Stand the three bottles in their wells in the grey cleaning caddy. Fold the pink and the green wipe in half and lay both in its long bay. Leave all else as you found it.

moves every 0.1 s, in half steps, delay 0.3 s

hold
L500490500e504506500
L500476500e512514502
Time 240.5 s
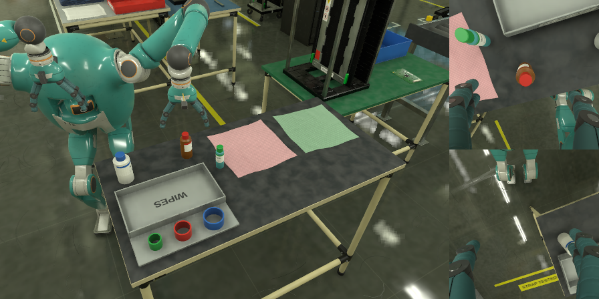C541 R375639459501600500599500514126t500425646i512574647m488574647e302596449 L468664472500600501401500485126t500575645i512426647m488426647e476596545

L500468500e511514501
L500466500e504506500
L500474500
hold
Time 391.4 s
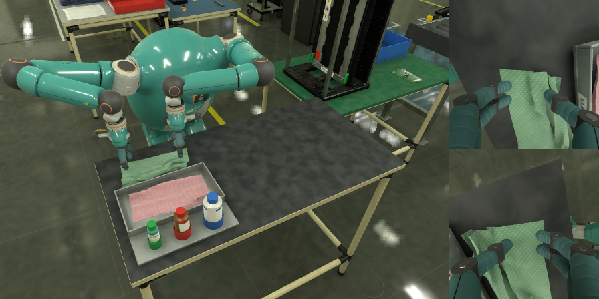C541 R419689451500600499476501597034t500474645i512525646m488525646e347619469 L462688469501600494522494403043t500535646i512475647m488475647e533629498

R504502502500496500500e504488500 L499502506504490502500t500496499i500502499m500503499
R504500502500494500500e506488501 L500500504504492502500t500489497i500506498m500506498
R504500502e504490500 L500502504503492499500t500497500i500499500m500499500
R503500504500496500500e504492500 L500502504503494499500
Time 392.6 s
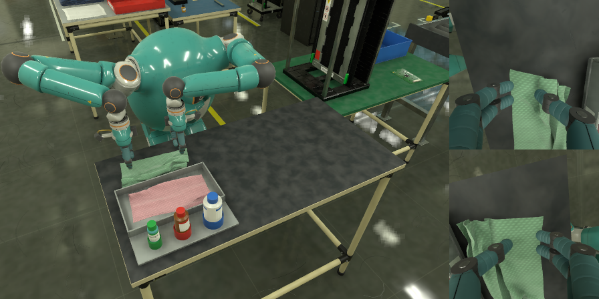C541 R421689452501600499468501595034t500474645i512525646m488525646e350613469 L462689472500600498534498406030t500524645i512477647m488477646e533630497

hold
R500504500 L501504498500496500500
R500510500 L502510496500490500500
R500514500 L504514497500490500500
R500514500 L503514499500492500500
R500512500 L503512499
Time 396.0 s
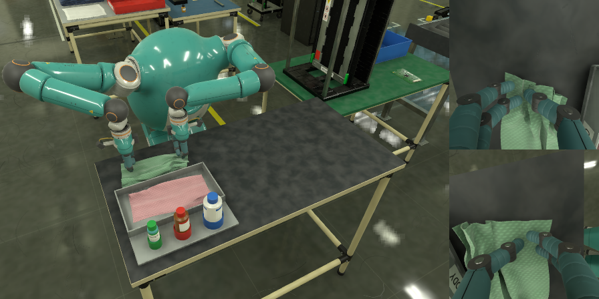C541 R422694449499600503468497595008t500493645i512511648m488524646e352618463 L464695468499600502540502408005t500507645i512478647m488492647e533634497

Rt500511493i500487495m500489497 L499504502m500507500
Rt500518488i500481492m500482495 Lt500492497i500506499m500507497
R501502498t500517489i500482492m500484495 Lt500482492i500513496m500512493
R501502498t500513492 Lt500476486i500518493m500517489
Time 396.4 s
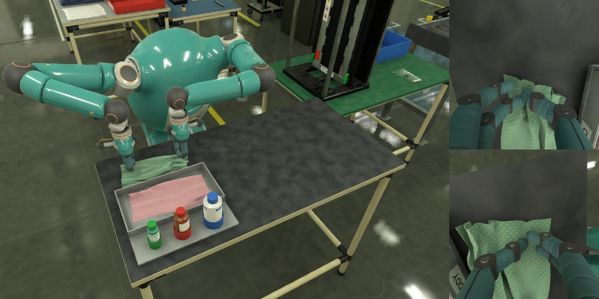C541 R422694448499600503468497595000t500499644i512510646m488523646e352618463 L464694468499600502540502408003t500506646i512478647m488494648e533634497

R501504498 Lt500479487i500515494m500518490
Ri500485493 Lt500484490
hold
Rt500512492
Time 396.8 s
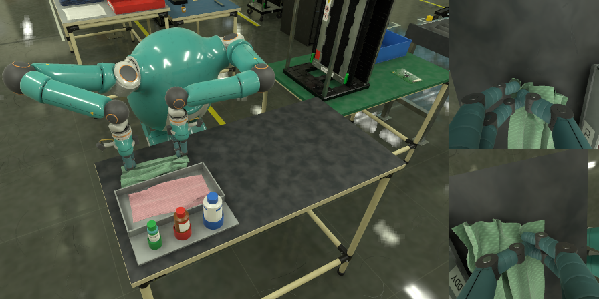C541 R422695448499600503468497595000t500505640i512505645m488511643e352619463 L464695468499600502540502408000t500497642i512487644m488498645e533634497

hold
Rm500494498
Rt500512493 Lt500486491
R500494500t500510494i500487494m500496498 L503494499t500488493i500507497m500514493
R500482500t500509495i500487495m500497499 L503482499t500489494i500506498m500513494
R501472498t500508496i500489496 L500470500t500490494m500512494
R500466500t500507496m500498499 L497464501t500491494i500505498
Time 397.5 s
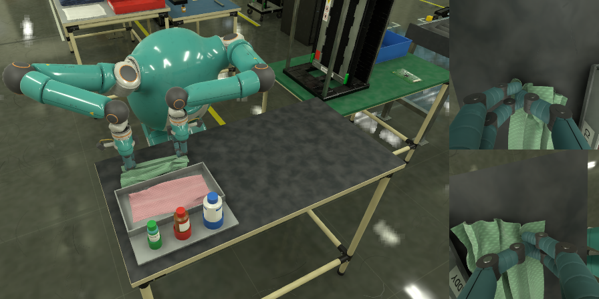C541 R422695448499600503468497595000t500506641i512505645m488510643e352618463 L464695468499600502540502408000t500496642i512489644m488498645e533634497

R500466500t500507496 L500466500t500491495m500512495
R500470500m500497499 L500470500
R500480500t500507496m500497499 L500480500m500511495
L500492500i500505499
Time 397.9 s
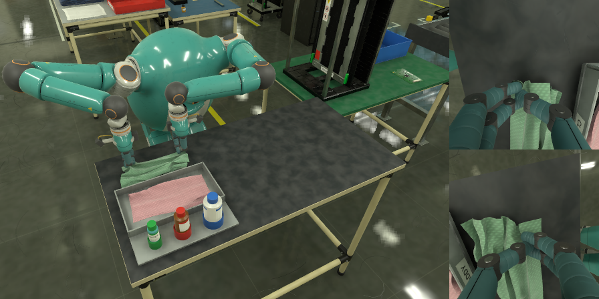C541 R422688448499600502468497595000t500506641i512503645m488511644e351617465 L464688468499600502540502408000t500496642i512489644m488498646e533630498

hold
Rt500503497i500490496
Lm500512495
Rm500498499 L500500500
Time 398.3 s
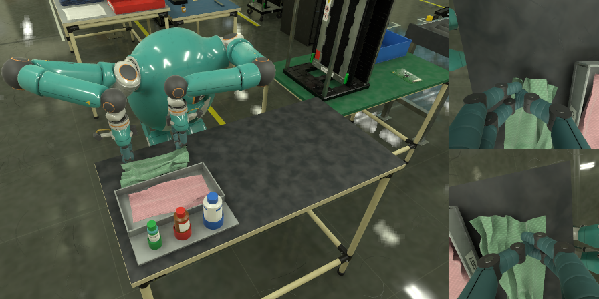C541 R422685448499600502468497595000t500506641i512503645m488511644e351616466 L464685468499600502540502408000t500496643i512489644m488498646e533629498

R499502502t500497500i500497498m500501501
R498504504t500483503i500511501m500508502
R497506505498498499500t500474504i500521502m500514503 Lm500512494
R499508506
R499508506t500481502i500516501
R497508505500498500500
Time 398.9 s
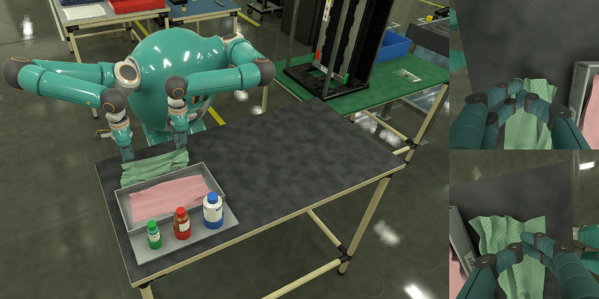C541 R422686449499600502467497595000t500499641i512504645m488514645e351616466 L464685468499600502540502408000t500497643i512490644m488499647e533629498

R497508505t500495500i500503500
R499508506498498499500t500499500
R499508506
R497506505
